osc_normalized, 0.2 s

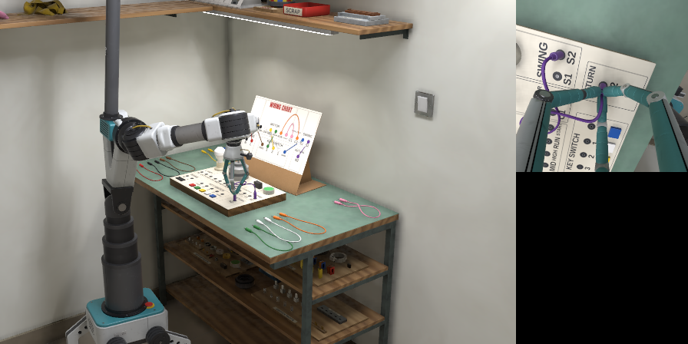R 447 -166 894, 1 0 -100, -99 10 -1, 2, tips 0 -7 199, 6 4 199, -6 4 199. Base. Camera -695 -2555 1935, 44 83 -34, 89 -46 0

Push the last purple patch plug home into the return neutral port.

[0.000, -0.006, -0.022, 0.000, 0.000, 0.000, 1.00, 0.000, 0.000, 0.000, 0.000, 0.000, 0.000, 0.000, 0.000, 0.000, 0.000, 0.000, 0.000]
